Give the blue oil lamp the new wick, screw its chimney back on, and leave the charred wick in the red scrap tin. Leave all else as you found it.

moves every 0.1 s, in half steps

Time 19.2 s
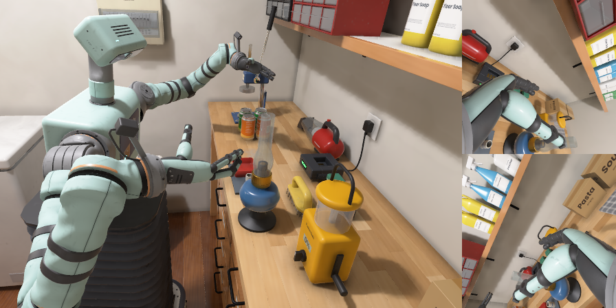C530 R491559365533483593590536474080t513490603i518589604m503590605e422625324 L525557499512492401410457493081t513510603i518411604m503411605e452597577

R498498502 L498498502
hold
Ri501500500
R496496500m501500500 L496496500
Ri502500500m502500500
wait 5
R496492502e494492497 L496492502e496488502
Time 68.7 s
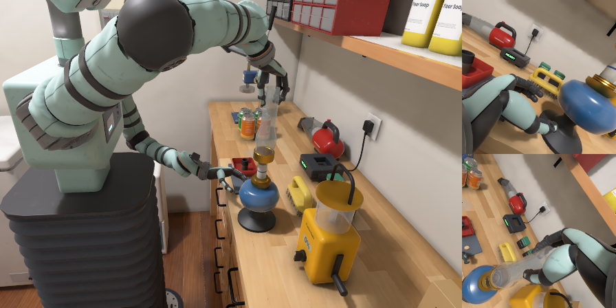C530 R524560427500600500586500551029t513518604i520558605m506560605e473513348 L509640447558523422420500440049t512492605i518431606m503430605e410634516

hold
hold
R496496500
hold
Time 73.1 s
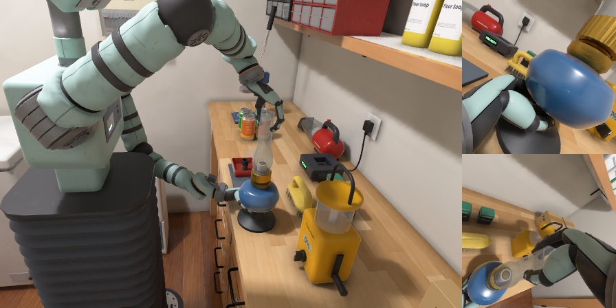C530 R524576427500600500570500429029t512518604i520558605m504560605e478510379 L524646428559517421420500440031t513484604i518442605m504438605e419635489

R494500497500594500500
R494500497500592500500
R492500499500594500500
R492500501500594500500m501490497
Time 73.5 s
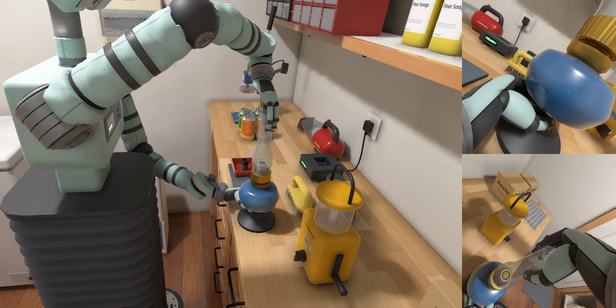C530 R524576427501600500506500400029t512518604i520558605m504560605e479514393 L524646428559517421420500440031t513484604i517442605m504438605e419635490

R494500501500592500500
R494500501500592502500
R494500501500594502500 Lt501484497i500509498m500504499
R494500501502594500500 Lt501486497i500508498m500503499
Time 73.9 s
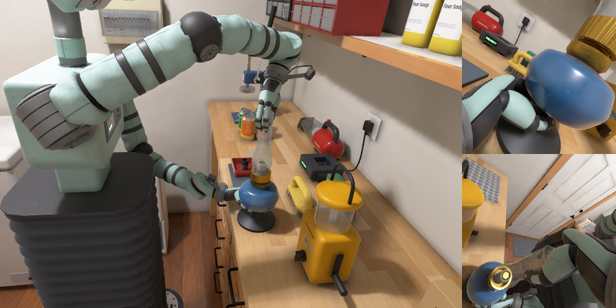C530 R524576427500600499439499420029t512518604i520558605m506560605e482522401 L524646428559518421420500440031t513484604i517442605m504438605e419636490

R494500503502592498500 Lt501484497i500509498m500504499
R494500503502592500500 Lt501482496i500510497m500505499
R496500502502594500500 Lt501484497i500509498m500504499
R496500502502594500500e532534419 Lt501483496i500511497m500505499
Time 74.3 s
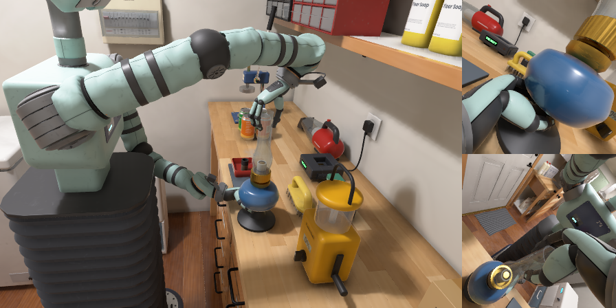C530 R523576427501600499402501479029t512518604i520558605m506560605e487528394 L523646428559518421420500440031t513483604i518442605m504438605e419635490

R496500502502594500500 Lt501485497i499510498
R498500502502594500500 Lt501487497i499509498m500504499
R500500504502594500500 Lt501485497i499510497m500505499
R500498504502588500500 Lt501484496i500512496
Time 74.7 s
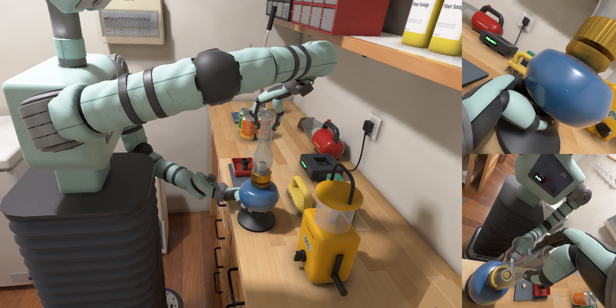C530 R523577427500600498412501548029t512518604i520558605m506560605e490534373 L523646428559518421420500440031t512483604i517441606m504438605e419636490

R500498504502576498500 Lt501483496m500506499
R500498504504554498500t502518496m499490497
R500498504504526500500
hold
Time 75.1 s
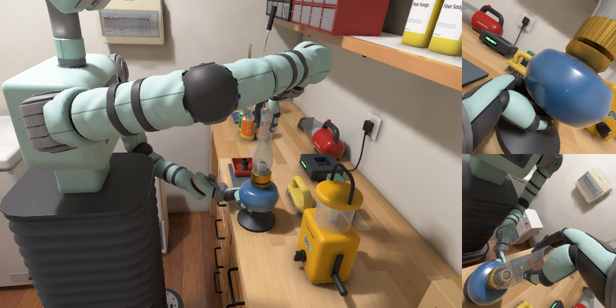C530 R523577427499600500438500579029t512518604i520558605m506560605e489536360 L523646428559518421420500440030t512482604i518441605m504438605e419636490

hold
hold
R498496502500500500500
hold
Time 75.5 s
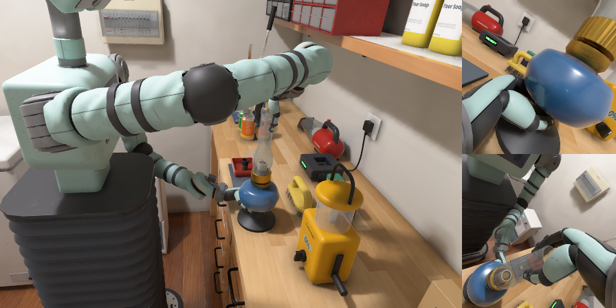C530 R523577427499600500439499579029t513518604i520558605m506560605e489536360 L524646428559518421420500440030t512482604i518441605m504438605e419636490

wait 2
R500498504500498498500t500511498i499496499m499494498
R502500504500496496500t500502500i500499500m500499500 Lt501489498i500509498m499504499
R502500504500492496500t500499500i500501500m500501500 Lt501488498m499505499
R502500504500484498500t500499500i500502500m500502500 Lt502486497i500511497
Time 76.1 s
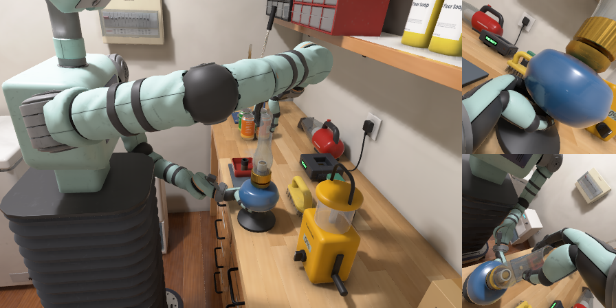C530 R523577427500600500437500578031t514516605i521559606m506561605e489536360 L523646428559518421420500440031t512483604i518441605m503437605e419636490

R504500504498464498500t499499500i500502500m500502500 Lt502484496i500512497m500506498
R502500502498442498500t499498500i500502500m500503500 Lt502486497i500511498
R498500502498416500500t499495500i499506500m500505500 Lt501488498i499508498m500504499
R498498502498396500500t500497500i499506500m500503500
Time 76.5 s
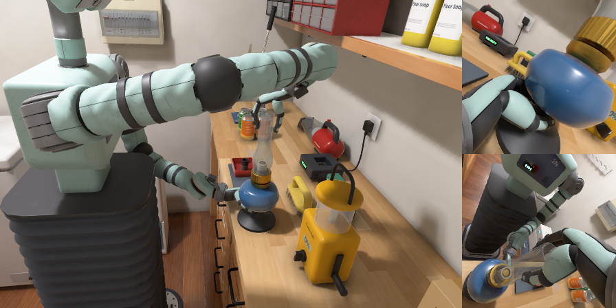C530 R524577427501600500410501544038t513513605i521564606m506565605e491534374 L524646428559518421420500440031t512483604i518442605m504438605e419636490

R498496504500390500500i499504499
R496494504500390500500i500501500 Li500508498
R494494503498390498500i500499500
R494494501498388498500
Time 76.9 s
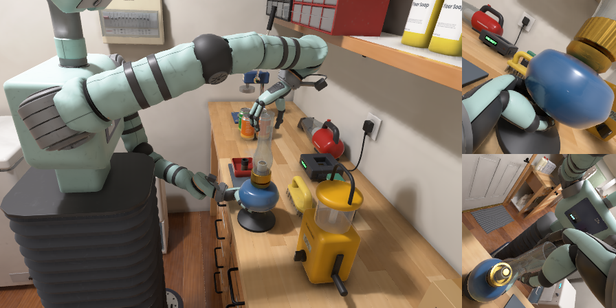C530 R524577428501600501407501465042t513512605i520567605m506566605e486529397 L524646428559517421420500440031t512483604i518442605m504438605e419636490

R496496498498386500500
R496498496496386500500
R496498498498386500500
R498496500498386500500
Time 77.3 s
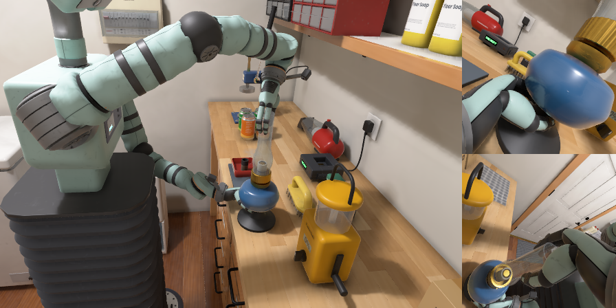C530 R524577427500600500466500406042t513512605i520567605m506566605e481519399 L524646428559517421420500440031t512483605i518442605m504438605e419636490

R498496500500388500500
R496496500500388500500
R496494500500388498500e495474423
R498496500500390500500
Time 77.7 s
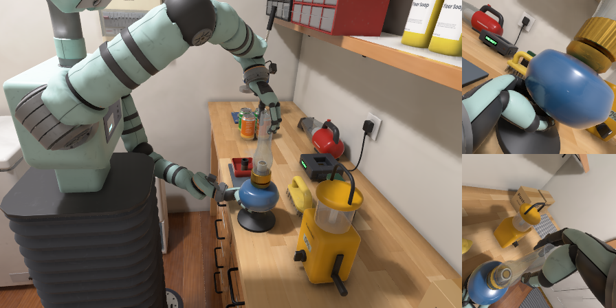C530 R524577428501600500550499413042t513512605i520567605m506566605e479511385 L524646428559517421420500440031t512483605i518442605m504438605e419636490

R498498500500390500500
R496498500500390500500
R496496498500390502500
R498498498500388502500
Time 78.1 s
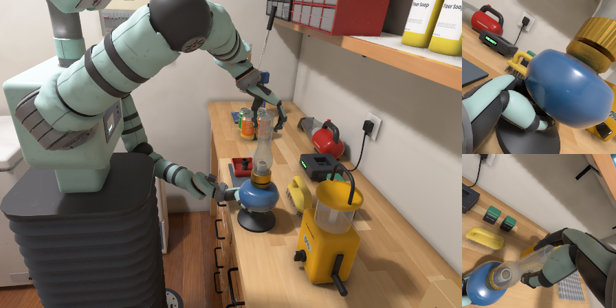C530 R524577428501600499598499481042t513512605i520567605m506566605e477511365 L524646428559517421420500440031t512483605i518442605m504438605e419636490

R498498498502388502500
R498498498502392502500
R500498498502404500500
R502498498502420500500
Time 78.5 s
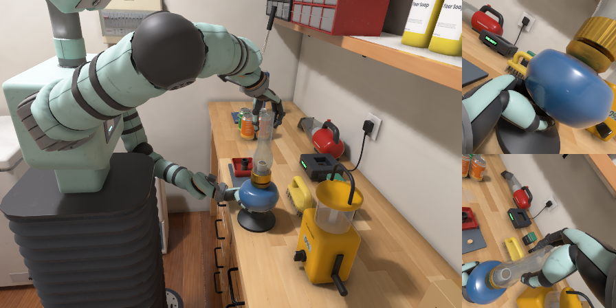C530 R523577428501600499581499558042t513512605i520567605m506566605e477520347 L524646428559518421420500440031t512483605i518441605m504438605e419636490

R502498500502452500500 Lt502486497i500509498m500505499
R500498500502482502500 Lt502487497i500508498m500504499
R498498502 Lt502486497i500509498
Lt501488498i500508498
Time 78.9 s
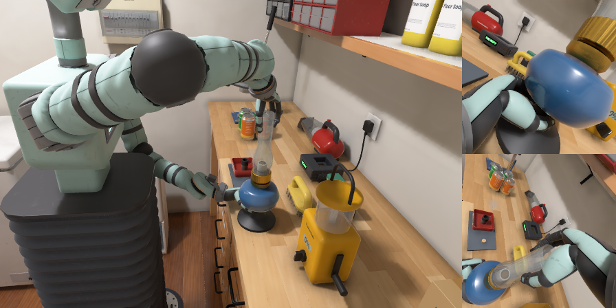C530 R524577428501600500566499575042t513512605i520567605m506566605e477523344 L524646428559518421420500440031t513483604i518441605m504438605e419636490

hold
hold
R498498500t500505500i500495500m500495500
R496498500500502502500 Lt502487497i500509498
Rt500505500i500495500m500495500
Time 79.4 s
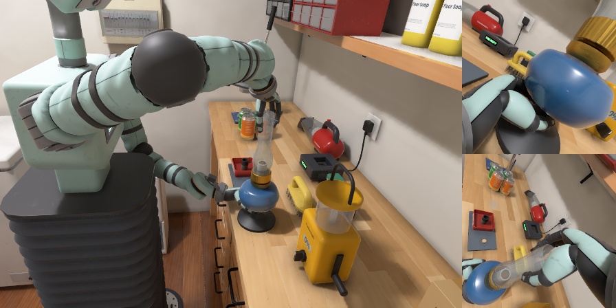C530 R524577427500600500567500574036t513514605i520563606m506563605e477523344 L524646428559518421420500440031t513483604i518441605m504438605e419636490

R498498500498502500500t500500499i500494500m500495500
R498496500498506500500t500499500i500494500m500495500
R496496502500512500500t500504499i500498499m500499499
R496498500500526500500t501513498i499496498m500497498
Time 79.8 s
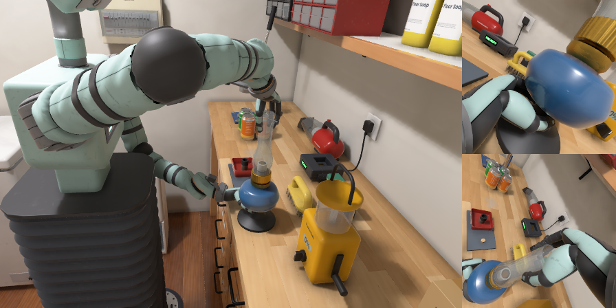C530 R524577427500600500571500571033t513514605i520559606m506560606e477522344 L524646428559517421420500440031t513483604i518442605m504438605e419636490

R496498500500546500500t501520496i499493498m499493497
R496498500500572500500t502520495i499491498m499491497
R496498502498592500500t502512498i499494499m500493499
R498496502498602498500t502513498i499493499m500493498
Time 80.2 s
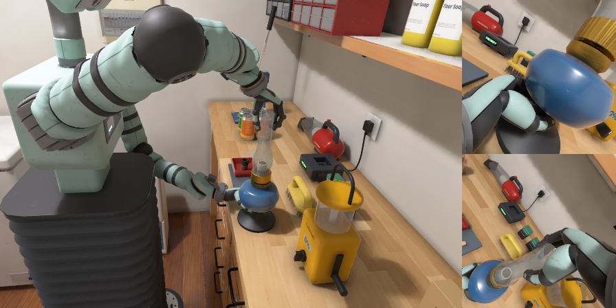C530 R523577427499600500596501527030t512518604i520560605m505561605e477516352 L524646428559518421420500440031t513483604i518442605m504438605e419636490

R498496502498606498500t502514497i499492499m500491498
R498498502498606498500t502517496i499491498m499491497
R498498502498604500500t502518496i498491498
R496498502498604500500
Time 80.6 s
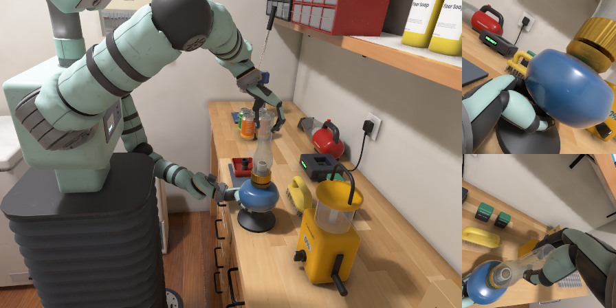C530 R524577427500600500587500450030t512517604i520559605m505560605e478510372 L524646428559517421420500440031t513483604i518442605m504438605e419636490

R496498500498606500500m500491497
R496498500498604500500
R496498502500604500500
R496498502500604498500 Lt502485497m499505499
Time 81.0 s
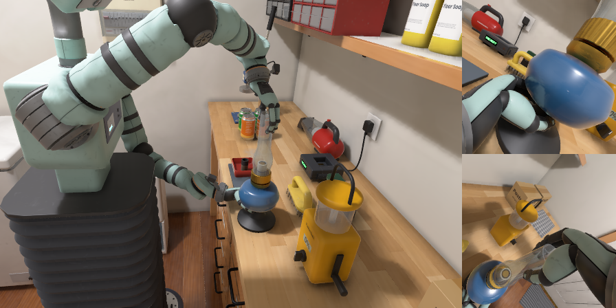C530 R524577427500600500524500403030t513517604i520560605m505560605e479513390 L524646428559517421420500440031t513483604i518442605m504438605e419636490

R496498500498602500500 Lt502486498m499504499
R496498502498602500500
R496498502500604500500 Lt502485497
R496498502500602500500 Lt502483496i499510497m500505498
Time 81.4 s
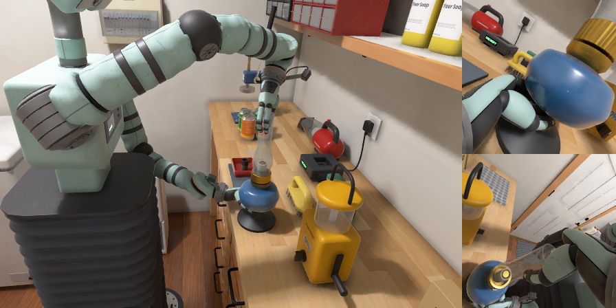C530 R524578427500600500447500415030t513517605i520560605m505560605e481521401 L524646428559517421420500440031t513483605i518442605m503438605e419636490

R496498500500602500500 Lt502481495i499511497m500506498
R496498502500602498500 Li499512496
R496498502500602500500 Li500512497
R496500500500604500500e532534413
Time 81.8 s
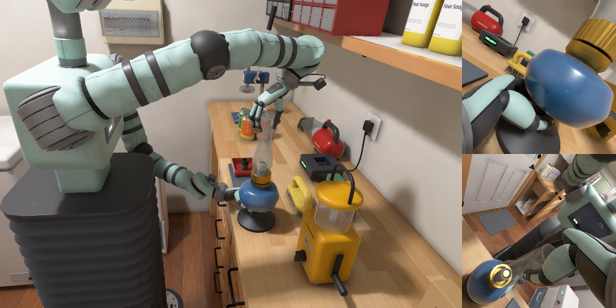C530 R524578427500600500403500477030t513518605i520560605m505560605e487529396 L524646428559517421420500440030t513483604i518442605m503438605e419636490

R496500498500604500500t501515496i499492498m500492497
R496498498500604500500t501513497i499493498m500493498
R498498502500602500500t501515497i499492498m500492498
R498498502502592498500t502517496i499491498m500491497 Lt502485497i500511497
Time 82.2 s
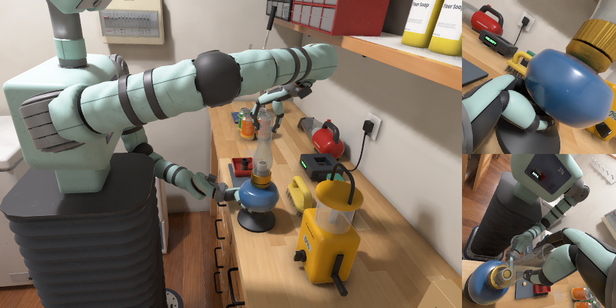C530 R523578427500600498415501552030t513517604i520560605m506560605e490534372 L524646428559518421420500440030t513483604i518442605m503438605e419636490

R498496502502576498500t502518496 Lt502483496i499512497
R498496502502544500500m499491497 Lt502484497i499511498m500505499
R498496502502514500500 Lt502487498i500509498
Rt502515496i499492498m499492497 Lt502485497i500510497
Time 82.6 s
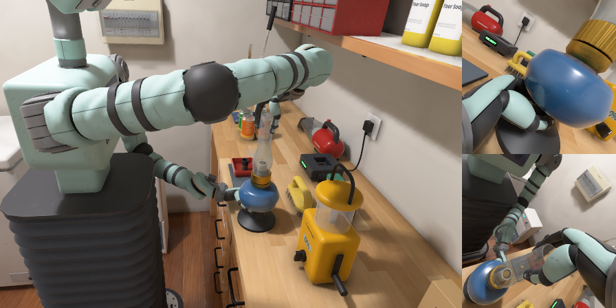C530 R523578427499600500439500579030t513518604i520560605m505560605e489535360 L524646428559518421420500440031t513483604i518442606m504438605e419636490

Rt502512498i499493499m500493498 Lt502487497i500509497
Rt501510498i499495499m500495498
Rt500504500i499498500m500498500
R498496502500498498500t499500500i500501500m500501500 Lm499504499
R498496502500492498500t500499500i500501500m500501500
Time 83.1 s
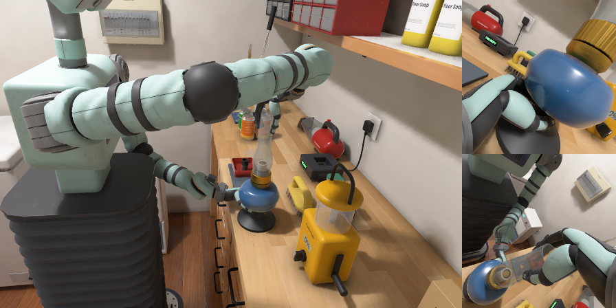C530 R524578427500600500438500579032t513516605i520561606m505561605e489535360 L524646428559518421420500440031t513483604i518442605m503438605e419636490

R496498502500484498500t500499500i500502500m500502500
R496498502500466500500t500498500i500502500m500502500 Lt502485497i500510498m500505499
R498496502500444500500t500496500i500504500m500504500 Lt502483496i500511497
R498496504498420500500 Lt502481496i499512497m500506499
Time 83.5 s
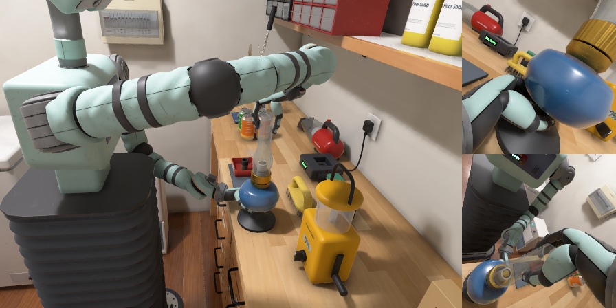C530 R524578427500600501420500560037t513514605i520564606m505564605e490535367 L524646428559518421420500440031t513483604i518442605m503438605e419636490

R496498504498404500500t500498500 Lt502484497i499510498
R496496504498398500500 Lt502487498i500509498m500505499
R496496504498398500500 Lt502485497i500510498
R496496504498396498500 Lt502483496i500511497m500506498
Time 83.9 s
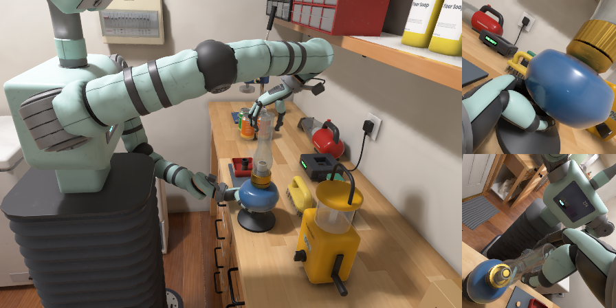C530 R524578427500600501401500489041t513512605i520566606m505566605e488531391 L524646428559517421420500440031t513483605i518442605m503438605e419636490

R496496502498396498500 Lt502484497i499510498m500505499
R494496499498396500500 Lt502486497i500508498m500504499
R494496497498396500500
R496496498498396498500 Lt502485496i500510497
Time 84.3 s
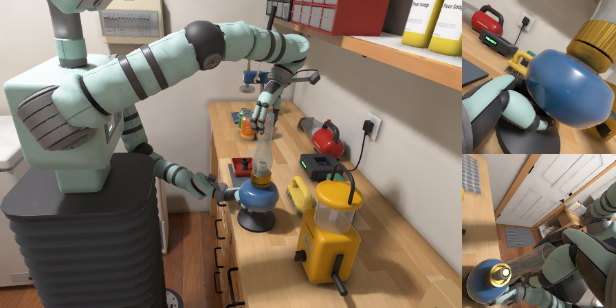C530 R523578427500600501438500422041t513512605i520566606m505566605e482523400 L524646428559517421420500440031t513483605i518442606m504438605e419636490

R498496498498396498500 Lt502486498i499508498
R496496500498398498500
R496496500500398498500
R498496500500398500500 Lt502485497i500509498
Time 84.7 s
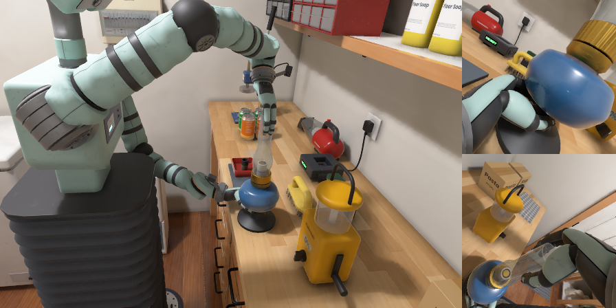C530 R523578427500600500512500401041t513512605i520566606m505566605e479514392 L524646428559517421420500440031t513483605i518442605m504438605e419636490

R498496500500398500500e496478433 Lt502483496i500511497m499505498
R498498500500398500500 Lt502482495m499506498
R498498500500402500500 Lt502481495i500512496
R496498500500412500500
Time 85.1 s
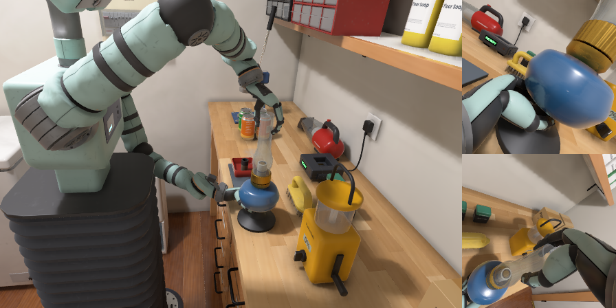C530 R524578427500600500579499438041t513512605i520566606m505566605e478510377 L524646428559517421420500440030t512483605i518442605m503438605e419636490

R496496500500428500500
R498496500502460500500
R498498500502488500500
hold
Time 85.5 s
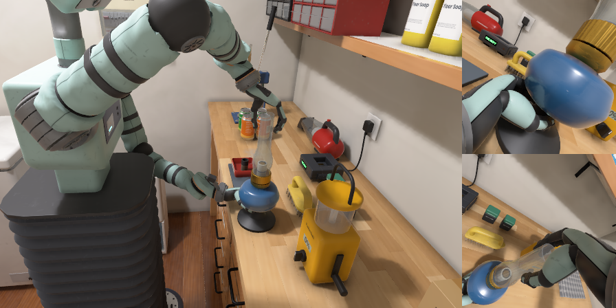C530 R523578427501600500595499469041t513512605i520566606m505566605e477510367 L524646428559518421420500440030t513483604i518442605m503438605e419636490

hold
Rt500504500i500496500m500497500 Lt503477494i499515496m500508498
R498496500t500506500i500494500m500495500 Lt504468488i499521493m500511497
R498496500500502502500t500506500i500494500m500495500 Lt504467487i499522492
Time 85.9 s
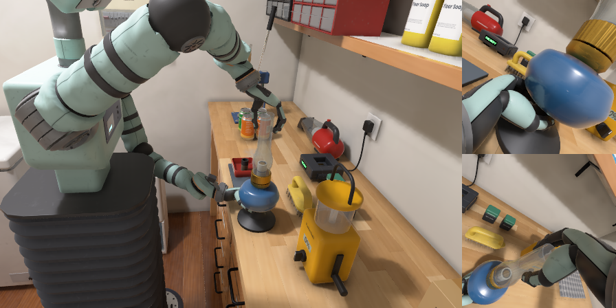C530 R523578427500600500595500469036t513515605i520563606m505564605e477510367 L524646428559518421420500440030t513482604i518442605m503438605e419636490

Rt500505500i500494500m500495500 Lt504466486i499523491m500513496
R498498500500502500500t500501500i499498500m500499500
Rt501513497i499493498m500494498 Lt504469489i498521493m500512497
R496498500500506500500t502527492i498487496m500488496 Lt503475493i498516495m500509498
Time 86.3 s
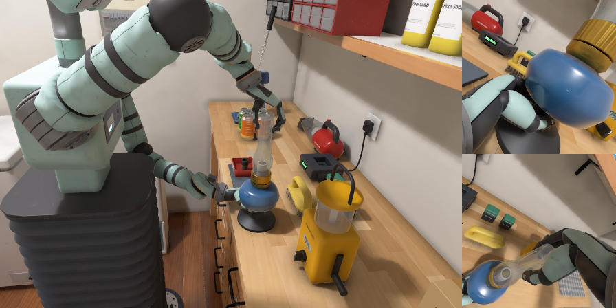C530 R524578427500600500594500467031t513517605i520560606m505561605e477510367 L524646428559518421420500440029t513482604i519442605m503439605e419636490

R496498500500512500500t503535486i498482494m499484494
R498496500498526500500m499484494 Lt503471491i499519494m500510497
R498496500498546500500t503534486i497481494m499483493 Lt504468488i498521492m500511496
R498496500500574500500t504534486 Lt504465486i498523491m500512496
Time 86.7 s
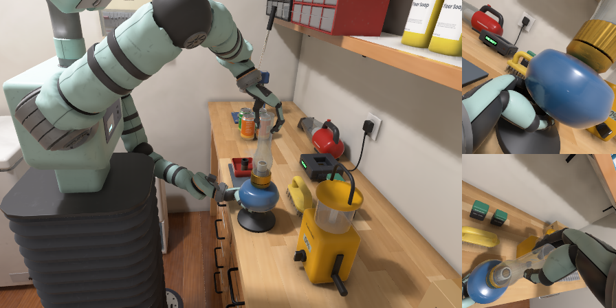C530 R523578427499600500586500448028t513519604i521559605m505560605e478510373 L524646428559517421420500440029t513483605i518442605m504439605e419636490

R496498500500596498500 Lt504468488i499521492m500511496
R496498500498604498500 Lt505465486i500523491m500512496
R496496500498606500500
R496498500500606500500
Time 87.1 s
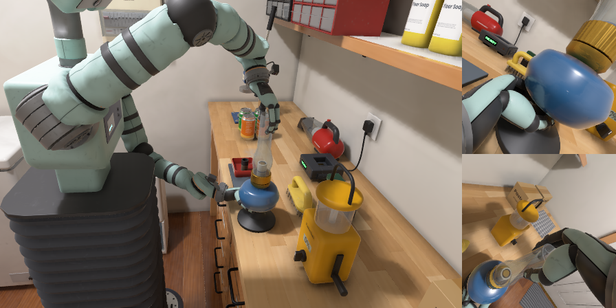C530 R524578427500600500525500403028t513519605i520560605m505560605e479513390 L524646428559517421420500440029t512482605i517443605m504439605e419636490

R496498500500606500500
R496496500498606500500
R494498499498606500500
R494498499500606498500
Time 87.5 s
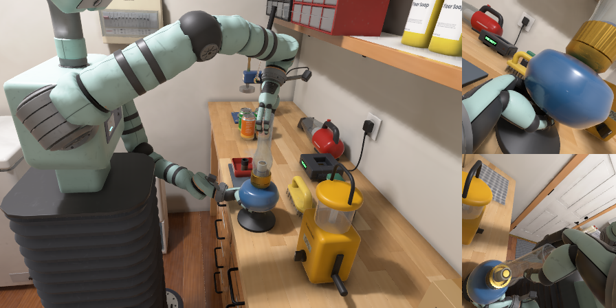C530 R524578427500600500446500416028t513519605i520560605m505560605e481522401 L524646428559517421420500440029t512482604i517443605m503439605e419636490

R496496502500604498500
R496498500500604500500e530544469
R496498500500604500500
R496498498500596502500
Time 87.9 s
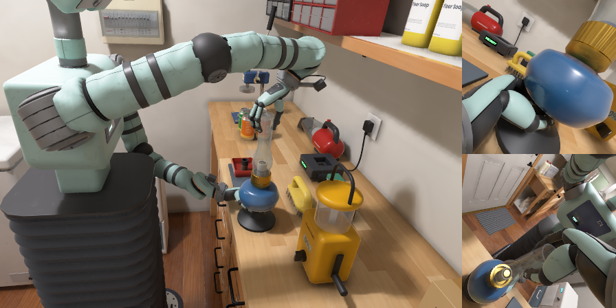C530 R524578427501600500402500480028t513519604i521560605m505560605e487530394 L524646428559518421420501440029t512482604i516442605m503439605e419636490

R496498500500584502500
R496498502500570500500
R496496504500558500500
R498496504500550500500t511533486i497483495m499481493
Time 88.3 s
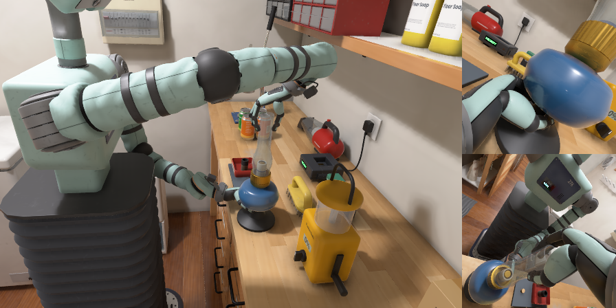C530 R523578427500600500406500533027t505520604i521558605m506562605e490534378 L523646428559518421420501440028t512482604i516443605m503439604e419636490

R500496504500542500500t513533486
R502498502500536500500
R502498500500528500500t515533486 Lt504467487
R500498500500518500500
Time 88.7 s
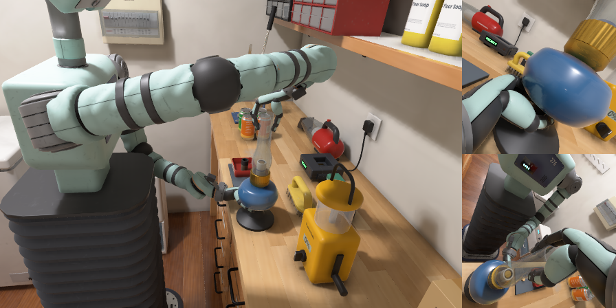C530 R523578427499600500417500556027t505520603i521557605m507562605e490535370 L523646428559517421420501440028t512481604i516443605m504439604e419636490

Rt517533486m497479492
hold
R502498500500502498500
hold
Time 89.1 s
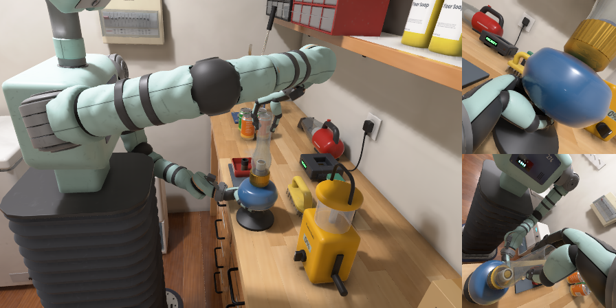C530 R523578428499600500419499559027t509520604i522558605m504562605e490536368 L523646428559517421420501440027t512481604i516443605m504439604e419636490

Rt514533486i496482494m501481493
R502498498498498500500t511526491i497486496m501485495 Lt503474492i501517495m500509498
R502496498498488500500t504509498i498495499m500495499 L500498498t501491498i501506498m500503499
R502496498500478498500t499500500i499500500m499500500 Lt500501500i499500500m500499500
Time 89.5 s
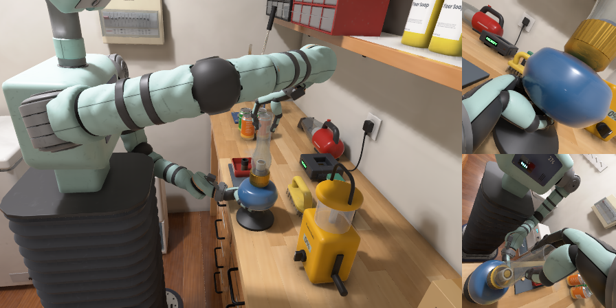C530 R523578428499600500417499555028t511519604i522559606m504562606e491535370 L523646428559518421420500440029t512482604i517443605m504439605e419636490

R500496498500482498500t499499500i499501500m499501500 L498496498t500501500i499499500m500499500
R500496498498490500500t499498500i500501500m500501500 Lt500501500i499498500m500498500
Rt499498499i500501499m500501499 L498498500t500501500i500498500m500498500
R498496498498496498500t500493500i499503499m500504499 L496496504t500506500i500494500m500494500
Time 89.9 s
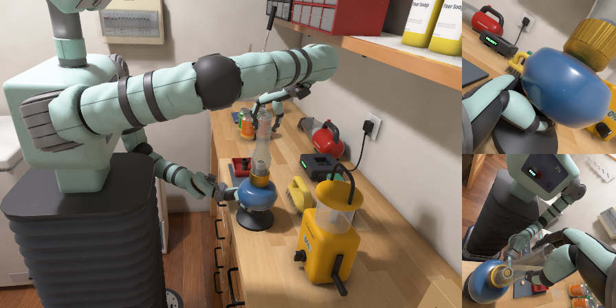C530 R523578427499600500412499547035t510517604i523564606m503566606e491535373 L523646428559517421420500440033t512484604i516440605m504436605e419636490

R498496498498484498500t501490500i499508499m501510499 L483492522t500510500i501489500m500489501
R498494500498466500500t502486501i499514499m502516499 L469490541t501513500i501485500m500485501
R496492502498438500500t502484500i498517499m502518499 L457486555t501514500i501484500m500485500
R494490503498416500500t502487500i498512500m501511500 L452480563t500509500m500491500e463502572
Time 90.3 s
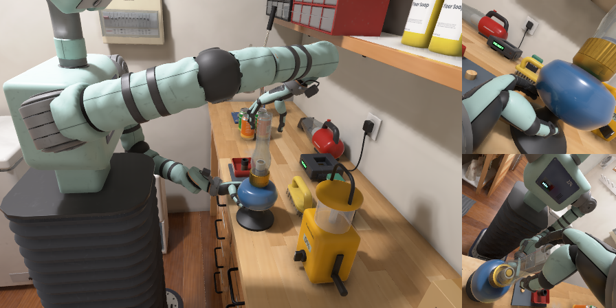C530 R524577427500600500402500522064t511503605i521578605m505582605e490533382 L518644436559518422420500440062t513497605i517424606m504421606e413637498

R493488505498408500500m501503500 L451468561502500502500m500498500e473494579
R495488505500406498500m500497500 L450456548505502505500t500501500
R496492502500406498500 L452442533511502507500m500502500
R496496496498404500500 L453434519515500510500
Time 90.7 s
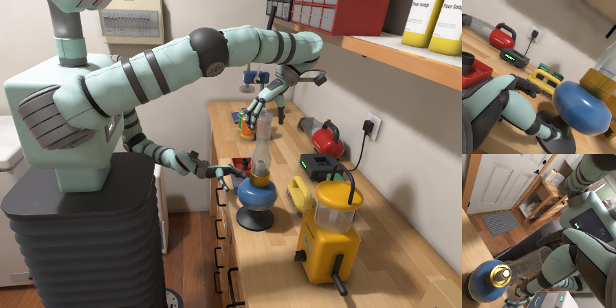C530 R524576428500600501411501454076t513495604i520584605m505584605e484527399 L507636447558524422420499440070t513502605i517419605m504419606e407635514

R497498494496404500500 L460438511515500510500
R496496496498406500500 L469450506511502509500e510492521
R498486498500406500500 L482468502507502505500e511494513
R498474498500406500500 Le506498503
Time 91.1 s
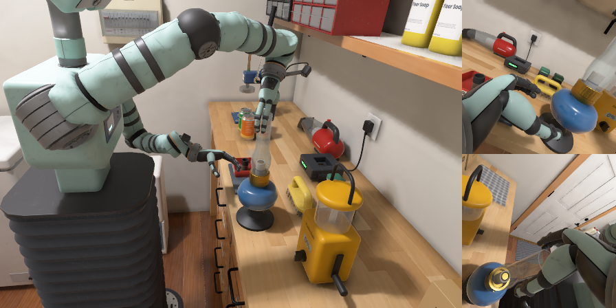C530 R524575427500600500465500406076t513495604i520584605m505583605e480518400 L500626449556534424420499440070t513502605i517419605m504419605e408634519

R496462498500406498500
R494452497500408498500
R493448495500408500500
R485448490500414500500
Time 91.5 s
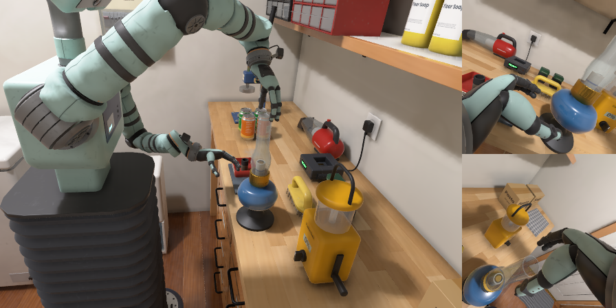C530 R523566427500600500536500407076t513495604i520584605m505583605e474506389 L500626449556534424420499441070t513502605i517419605m504419605e408634519

R463452475500444500500
R442460463500476500500
R438468460500492500500
R447474468e475482457
